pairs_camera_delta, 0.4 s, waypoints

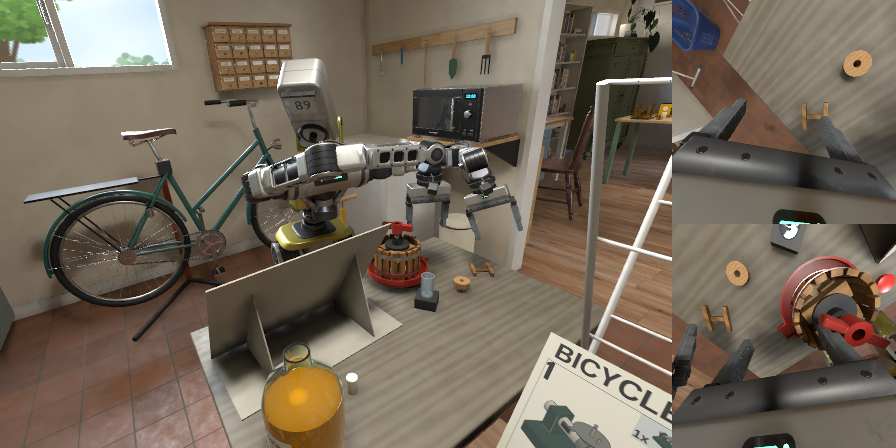R 263 0 987, 5 92 39, -99 9 -8, 90. L 458 20 957, 33 94 5, -79 25 56, 100. Base. Camera 570, -6 -92 -39

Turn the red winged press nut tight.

R: position x=-51 y=+12 z=-17 rotation rx=-1.1 ry=-12.2 rz=-5.3 | L: position x=+0 y=+0 z=+0 | base forward=+0 left=+0 turn_left=+0.0
